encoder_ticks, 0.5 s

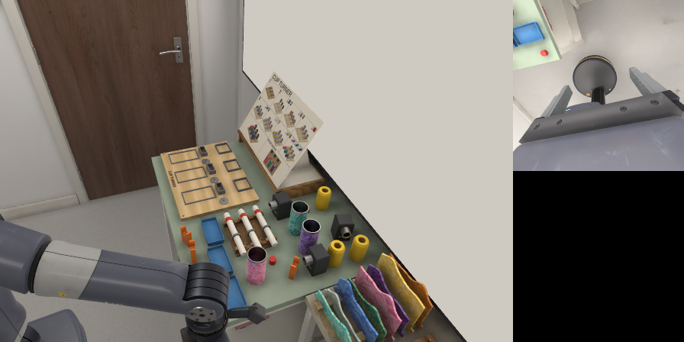R joints 26 18 85 0 77 -26, 425 -181 267, 0 0 -100, 0 -100 0, 110. Torso joints 538. Base. Camera 346 -466 977, 36 67 -65, 90 -44 5
2347,2258,3015,2048,2920,1749,110,538,0,0,2048

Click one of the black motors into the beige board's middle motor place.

2346,2258,3015,2048,2920,1750,110,538,62,124,2026
